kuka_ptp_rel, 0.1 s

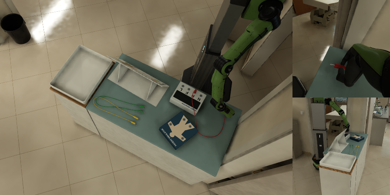R joints -53 47 61 32 75, 74 -496 843, 9 32 -94, 93 -36 -3, 1, tips 18 34 106, 18 57 108, 6 43 66, -10 41 58. Torso joints 901. Base. Camera -385 -1249 2526, -7 39 -92, 97 25 3

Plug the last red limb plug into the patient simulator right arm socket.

PTP_REL {A1 -2.84, A2 2.86, A3 4.04, A4 -3.88, A5 1.80}
GRIP(0.5)
